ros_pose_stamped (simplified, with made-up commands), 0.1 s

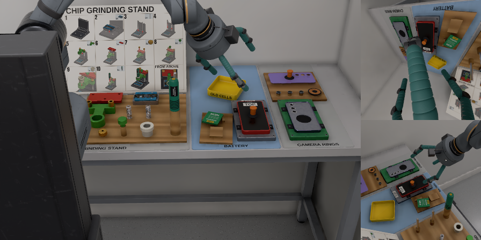R 364 -468 1002, 39 -51 -77, -48 60 -64, 128. Base. Camera -729 -321 1568, 83 1 -55, 0 -100 -2
pose: {position: {x: 0.3638, y: -0.4680, z: 1.0015}, orientation: {x: -0.308, y: 0.888, z: -0.322, w: 0.110}}
gripper: {position: 0.1280}
base: {forward: 0.0000, left: 0.0000, turn_left: 0.000}

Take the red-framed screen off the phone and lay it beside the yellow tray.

pose: {position: {x: 0.3638, y: -0.4677, z: 0.9807}, orientation: {x: -0.308, y: 0.888, z: -0.322, w: 0.110}}
